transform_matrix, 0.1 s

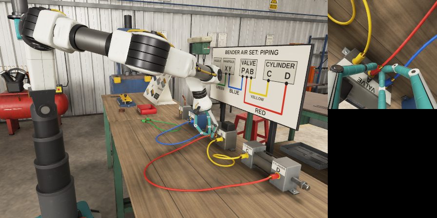R 627 -382 46, 32 -1 -95, 2 100 0, 5, tips 0 -19 197, 2 1 198, -4 2 200. Camera -57 -1014 419, 54 80 -27, 83 -56 0
matrix: -0.947 0.018 0.322 0.627 0.015 1.000 -0.010 -0.382 -0.322 -0.005 -0.947 0.046; gripper: 0.005; thumb: 0.000 -0.019 0.197; index: 0.002 0.001 0.198; middle: -0.004 0.002 0.200

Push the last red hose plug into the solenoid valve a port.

matrix: -0.944 0.016 0.328 0.638 0.013 1.000 -0.010 -0.386 -0.328 -0.006 -0.945 0.047; gripper: 0.059; thumb: 0.000 0.013 0.184; index: -0.041 -0.024 0.168; middle: 0.041 -0.024 0.169
